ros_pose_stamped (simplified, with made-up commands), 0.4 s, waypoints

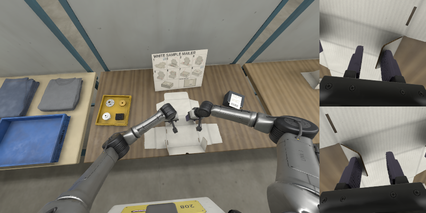R 439 -246 72, -1 24 -97, -1 97 24, 49. L 438 -110 73, 0 -23 -97, 0 97 -23, 36. Base. Head -4 66. Camera 219 -4 815, 41 -3 -91, -7 -100 0
right_pose: {position: {x: 0.4386, y: -0.2465, z: 0.0724}, orientation: {x: 0.005, y: -0.993, z: -0.122, w: 0.002}}
right_gripper: {position: 0.0488}
left_pose: {position: {x: 0.4384, y: -0.1100, z: 0.0732}, orientation: {x: 0.001, y: -0.993, z: 0.117, w: 0.002}}
left_gripper: {position: 0.0362}
base: {forward: 0.0000, left: 0.0000, turn_left: 0.000}
head: {pan: -0.071, tilt: 1.152}

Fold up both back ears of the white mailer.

right_pose: {position: {x: 0.4389, y: -0.2407, z: 0.0491}, orientation: {x: 0.004, y: -0.962, z: -0.271, w: 0.001}}
right_gripper: {position: 0.0244}
left_pose: {position: {x: 0.4382, y: -0.1175, z: 0.0488}, orientation: {x: 0.000, y: -0.964, z: 0.267, w: 0.001}}
left_gripper: {position: 0.0237}
head: {pan: -0.062, tilt: 1.151}
